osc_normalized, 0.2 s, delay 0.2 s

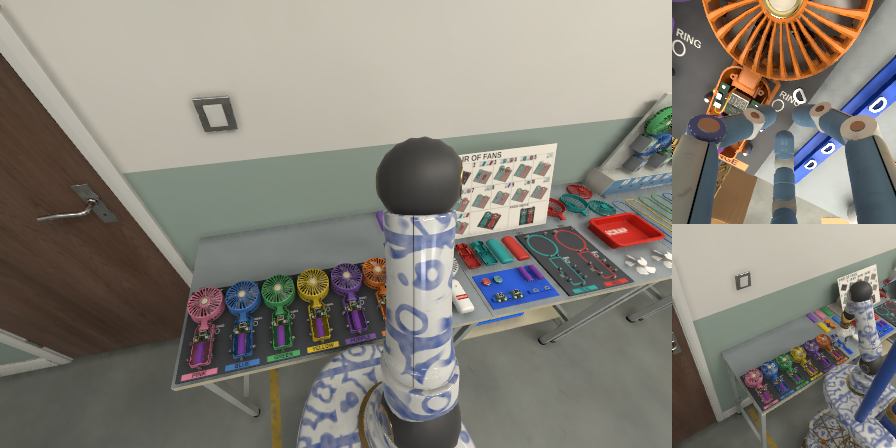R 377 -133 40, 0 13 -99, 1 -99 -13, 17, tips 0 -16 147, 15 9 146, -14 8 146. Base. Camera 40 134 730, 67 -14 -73, -20 -98 0

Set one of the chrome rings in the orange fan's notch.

[0.030, -0.034, 0.007, 0.166, 0.032, 0.102, 0.76, 0.000, 0.000, 0.000, 0.000, 0.000, 0.000, 0.000, 0.000, 0.000, 0.000, 0.000, 0.000]
